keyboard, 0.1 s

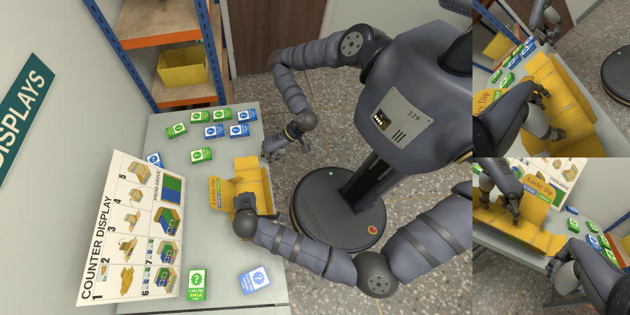R 51 798 428, -9 98 -18, -100 -9 -2, 0, tips 21 44 81, 17 47 124, 6 43 75, -10 40 66, -22 39 59. L -33 812 236, 0 100 -4, 7 -4 -100, 52, tips 15 -1 125, 15 -92 125, 6 -43 75, -10 -40 66, -21 -39 59. Base. Camera 829, -9 87 49, 99 11 0

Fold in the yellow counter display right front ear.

R> a3 f1 s9 j1
